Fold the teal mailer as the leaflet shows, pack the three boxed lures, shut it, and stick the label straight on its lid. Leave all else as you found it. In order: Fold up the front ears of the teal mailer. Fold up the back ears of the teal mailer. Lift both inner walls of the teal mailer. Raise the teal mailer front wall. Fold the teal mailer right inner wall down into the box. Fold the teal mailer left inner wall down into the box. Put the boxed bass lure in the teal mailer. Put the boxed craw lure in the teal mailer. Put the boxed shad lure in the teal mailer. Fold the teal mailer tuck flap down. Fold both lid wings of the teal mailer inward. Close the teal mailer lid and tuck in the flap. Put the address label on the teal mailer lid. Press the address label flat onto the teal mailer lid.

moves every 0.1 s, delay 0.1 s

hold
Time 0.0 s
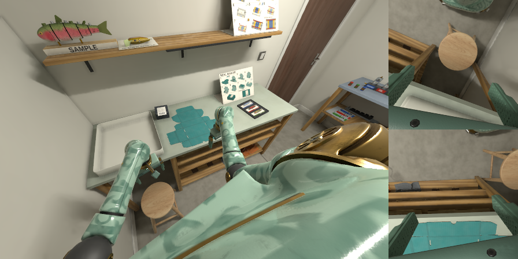C548 R536657367500600500418500443110e540611295 L447657316500600500418500443110e442602243 E465548

R500499500 L500499500
Re502504501 Le501504500
R500500499 L500500499
hold
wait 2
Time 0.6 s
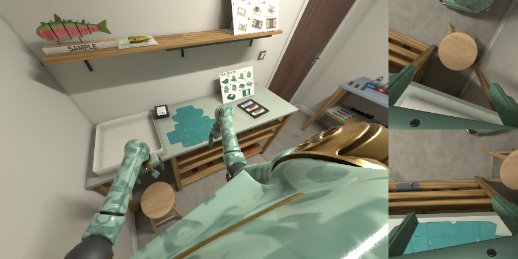C548 R536656367500600500418500443110e540611296 L447656316500600499418500443110e442602243 E465548

L500500500
Le492500501
Le485499502
hold
hold
hold
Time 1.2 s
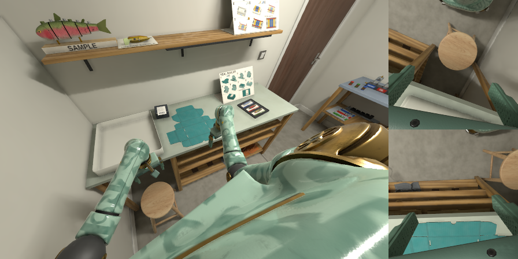C548 R536655367500600500418500443110e541611296 L446655316500600499418500443110e438601244 E465548

hold
B501497499
B502490498
B505481496
B507472493
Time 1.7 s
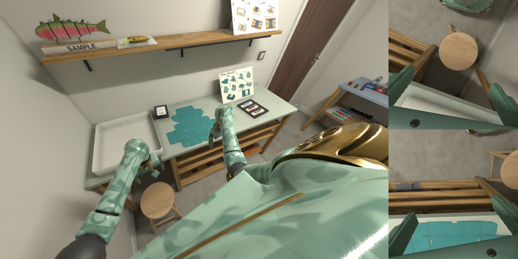C548 R536655367501600500418501443110e541611297 L447655316501600500418500443110e439601245 E465548

B509464491
B510457490
B511452489
B512449488
B513447487
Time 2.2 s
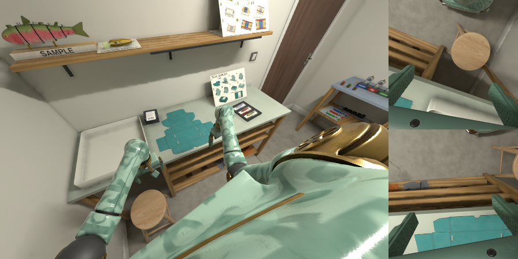C548 R536655367500600500418500443110e543611298 L447655316500600500418500443110e440601247 E465548

B513446487
B512448488
B511452488
B511456489
B509462491
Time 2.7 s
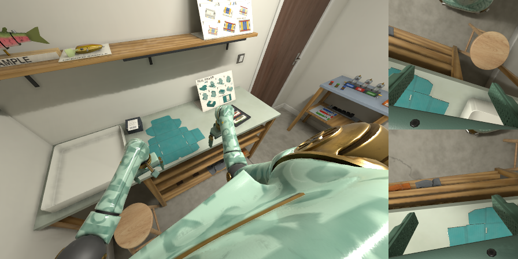C548 R536655367500600500418500443110e542611297 L446655316500600499418500443110e439601245 E465548

B507470493
R499499499 B505479495
B503488497
B502495499
B503498499
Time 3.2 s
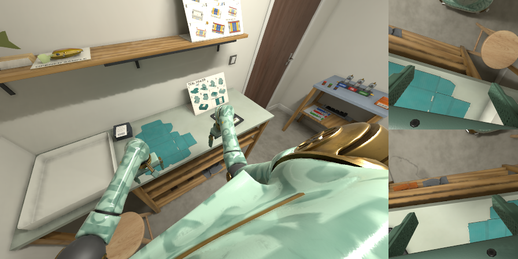C548 R536655367500600500418500443110e540611295 L446655315500600499418500443110e438601243 E465548

B507497498
B511494497
B514492496
B517490494
B521488493
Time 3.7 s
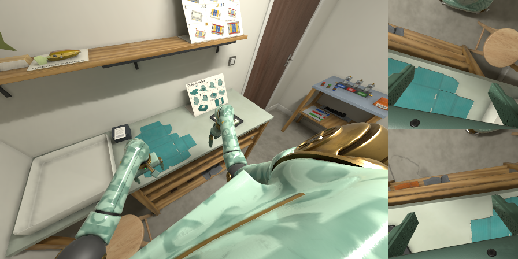C548 R536655367500600500418500443110e540611295 L446655316500600499418500443110e438601244 E465548

B524486492
B526485492
B527484491
B529483491
B530483491
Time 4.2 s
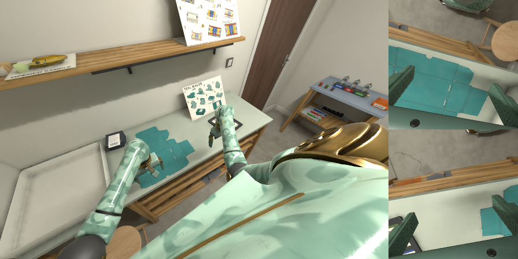C548 R536655367500600500418500443110e541611297 L447655316500600499418500443110e438601246 E465548

B530483491
B529483490
B528484491
B527485491
B525485492
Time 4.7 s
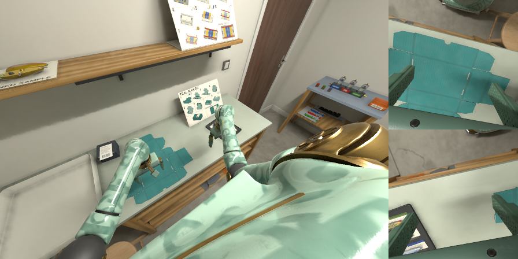C548 R536655367500600500418500443110e540611297 L446655316500600499418500443110e438601245 E465548

B523486493
B520488494
B517491494
B513493496
B509495497
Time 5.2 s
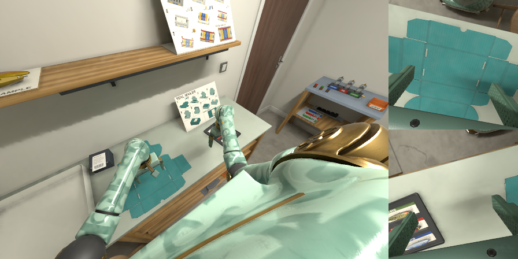C548 R536655367500600500418500443110e540611296 L446655316500600499418500443110e438601244 E465548

B505497498
hold
hold
hold
hold
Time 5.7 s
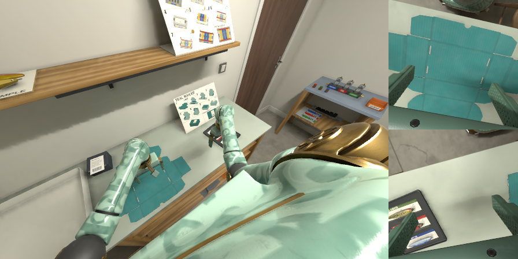C548 R536655367500600500418500443110e540611296 L446655316500600499418500443110e438601244 E465548

hold
L495505494500500500470
L489511485501500500500
L480520474502500500500
L473527465503500500500
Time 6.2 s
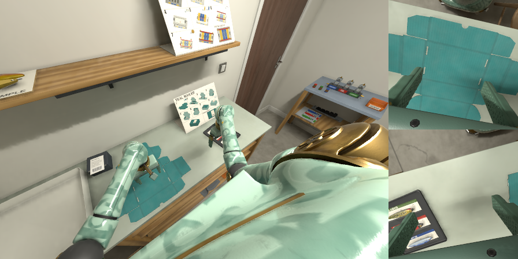C548 R536655367500600500418500443110e540611295 L443658311500600501418501443080e435605237 E465548

L469531461503500499500
L468533460503500499500
L468532460
L470530462502500500500
L478523471502500500500
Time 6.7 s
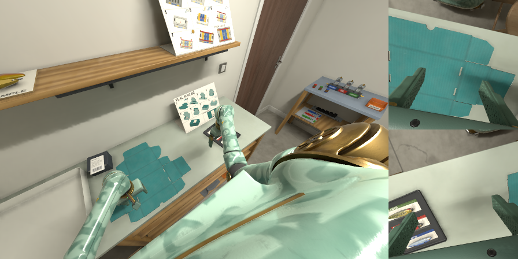C548 R536655367500600500418500443110e540611296 L427675291501600505418504443080e424611214 E465548

L485515481
L493507491501500500500
hold
hold
hold
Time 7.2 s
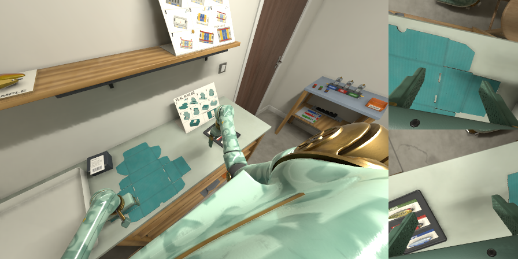C548 R536655367500600500418500443110e540611296 L421681284501600508418505443080e422611208 E465548

hold
R501500500500499499500
R502501501501498497500
R504502503502495493500
R506503505503492490500
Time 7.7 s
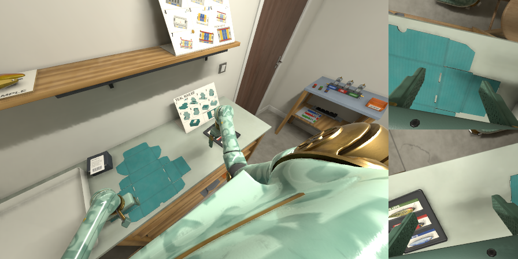C548 R537656368505600501420505440110e540611296 L421681284501600508418505443080e422611208 E465548

R508503507504489486500e504501499
R509502509505487483500e506501499
R509501512507484480500e506501498
R507499516508480477500e505501498
R504497519509476475500e505501498
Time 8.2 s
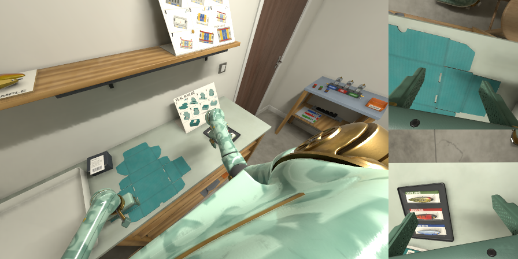C548 R541657374536592518447536423110e543611295 L421681284501600508418505443080e422611209 E465548

R498494521510472473500e506502497
R490491522511469470500e507502496
R480489523512465469500e508502496
R468488522513460468500e510502495
R452489517513455466500e511502494
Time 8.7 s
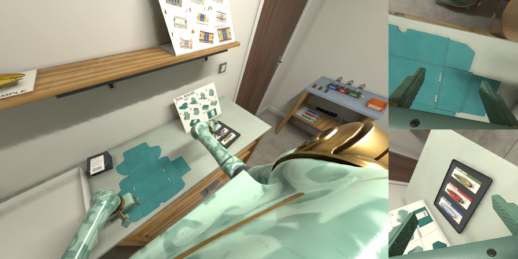C548 R533652386553556564526561425110e547612293 L421681284501600508418505443080e422611208 E465548

R434489511514450465500
R417490502515445465500
R405490490515443465500
R399491478515444467500e508498504
R399491468515445469500e505497507
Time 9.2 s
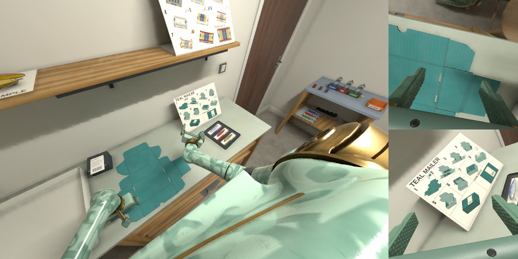C548 R488647384488515598596526508110e551612294 L421681284501600508418505443080e422611209 E465548

R403491458516447470500e504496511
R411492448518449472500e502494514
R421495441519450473500e500493516
R435501435521451472500e499492517
R449508432522453472500e498492517
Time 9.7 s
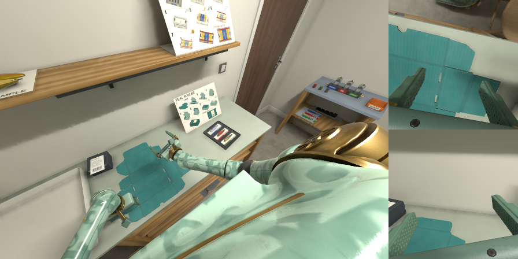C548 R443645356418515555547465581110e550610300 L421681284501600508418505443080e422611208 E465548

R465515432523455473500e497492518
R481521434523456474500e498491518
R496527440524458473500
R509530449524460474500
R520532460523462475500e497490516
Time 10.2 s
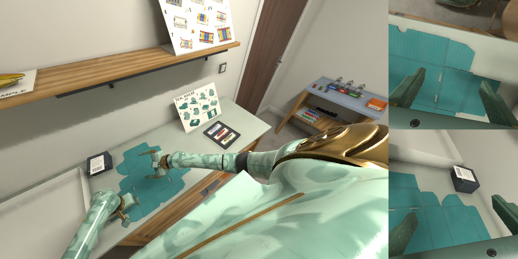C548 R436659323413550498458430558110e549605308 L421681284501600508418505443080e422611209 E465548

R528532470522465475500e497492512
R534530480522467476500e497492512
R537527490520469477500e497492512
R538522498519471478500e496492511
R538518504518474480500e497492510
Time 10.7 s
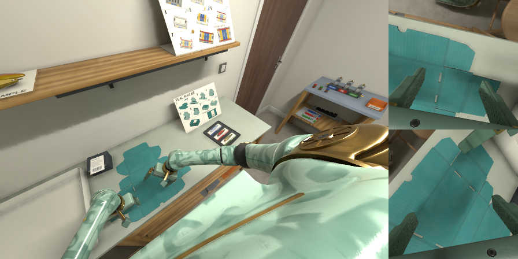C548 R454675313451585483414449492110e548602314 L421681284501600508418505443080e422611209 E465548

R536514509516477482500e498493509
R532509512514480483500e497494508
R528506513512483485500e497495507
R524503514511486487500e498495505
R520501512509489489500e498497504
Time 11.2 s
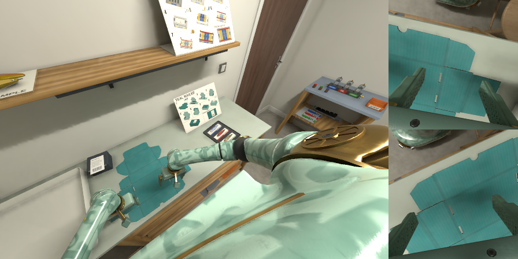C548 R471681319483598495414483451110e547599318 L421681284501600508418505443080e422611208 E465548

R515500510507491492500
R511500507504494494500
R506499504502497496500
hold
hold
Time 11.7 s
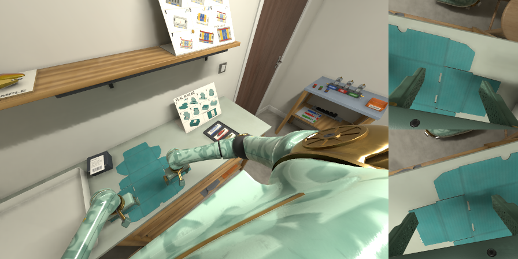C548 R476681323493600501418495442110e547598319 L421681284501600508418505443080e422611208 E465548

R500500500
hold
R500499500 L500499500
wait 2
Re502504501 Le497504500
Re503506503 Le496507499
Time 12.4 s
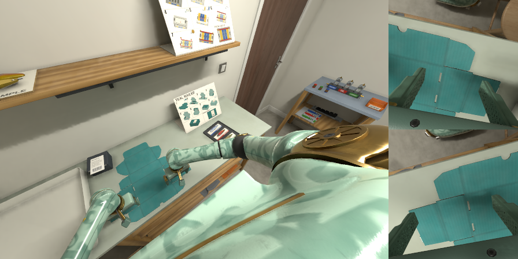C548 R476680323493600501418495443110e547597319 L421680284501600508418505443080e421611208 E465548

R500499499500499500500e504507504 Le498509499
R500499500e503507504 Le499509499
Re503508504 Le498511499
R500499500e503509505 Le498512499
Re504510505 Le498514499
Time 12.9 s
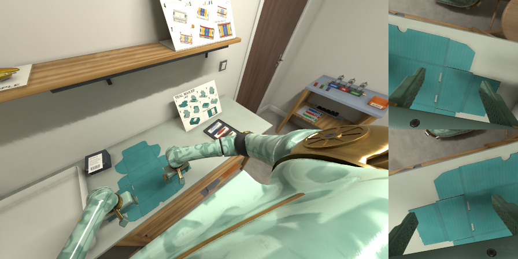C548 R476674323493600501419495442110e549596321 L421674284501600508418505443080e420610207 E465548

Re504511505 L500499500e498515499
Re503511506 Le498516500
Re503512506 Le498517500
Re503513507 Le497518500
Re503513507 Le497519501
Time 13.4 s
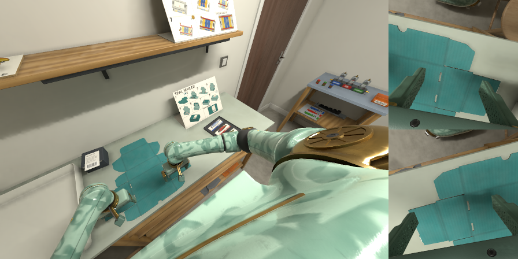C548 R477665322493600501419495442110e551593324 L421665283501600508418505443080e419610206 E465548

Re502513507 Le497519502
Re502513507 Le497519502
Re502513507 Le497519503
Re501513507 Le497519503
Re501513508 Le497519504
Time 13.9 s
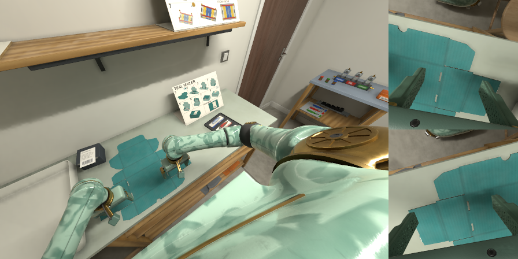C548 R477653321493600501419495442110e552588327 L422652283501600508418505443080e418608206 E465548

Re501513508 L500500499499499500500e497520505
Re500513508 Le496520505
Re500513508 L500499500e495519506
Re499512508 Le494518506
Re499511508 L500500500e492517506
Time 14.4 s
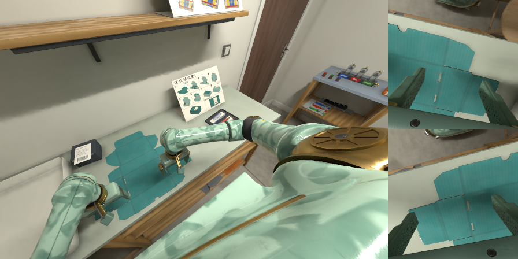C548 R478642320493600501419494442110e553585330 L423642281501600507418505442080e417608208 E465548

Re499511509 Le490516506
Re498511509 L500500500500500499500e487514507
Re498511509 Le485512507
Re498511509 Le482510508
R501500500e498511509 Le479508509
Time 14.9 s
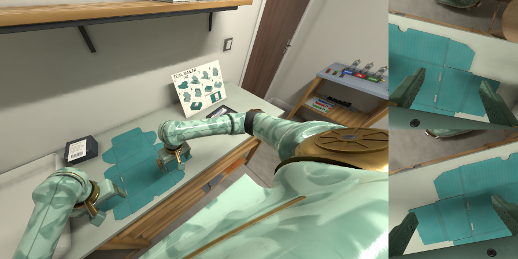C548 R479631319493600501419494442110e554580333 L424631280501600508419506442080e410605210 E465548

Re497510510 Le476506509
Re496509510 L500501499e475504510
Re496510510 Le475502510
Re496509509 Le477502510
Re496507508 Le482501510
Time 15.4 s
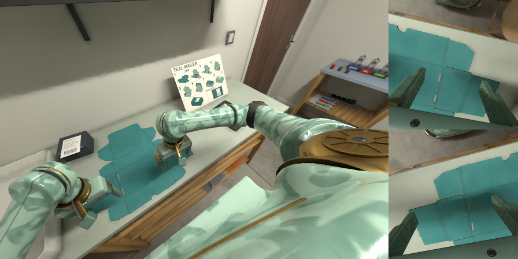C548 R481619316492600501419494442110e553573336 L426619277501600508419505442080e399595213 E465548

Re497505507 L500500500e486501508
Re497505506 Le488501507
R500501499e497505505 Le490501506
Re498504505 Le491500506
R500501500
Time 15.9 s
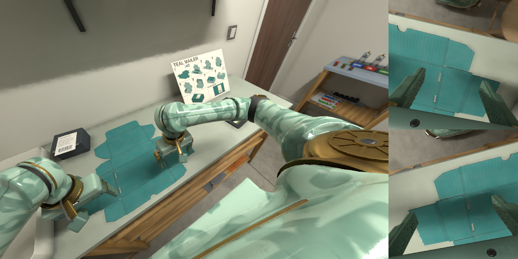C548 R482612315493600501419494442110e553569338 L427612276501600508419505442080e394588215 E465548

Re498503503 Le495501504
hold
L500502500
hold
L501500499
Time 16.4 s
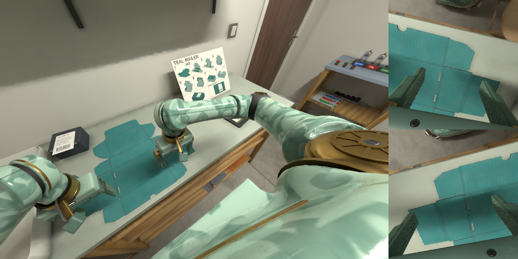C548 R482611314493600501419495442110e553567338 L427611275501600508419506442080e393587215 E465548

hold
hold
hold
E510500
E535501
E567502
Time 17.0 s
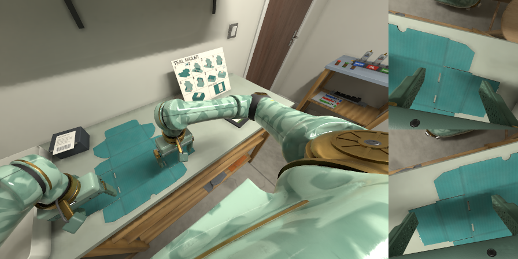C548 R484611315493600501418494444110e555568337 L428611277502600508417506444080e392587217 E467548

E591503
E596503
E580502
hold
hold
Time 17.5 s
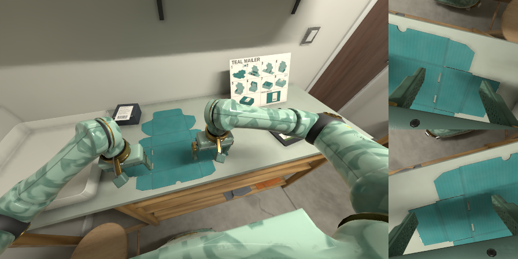C549 R520611314494600504402494483110e595567305 L454611303505600506401506484080e397587264 E491549

hold
hold
hold
hold
hold
R501510500501500500470 L499511500e500506497
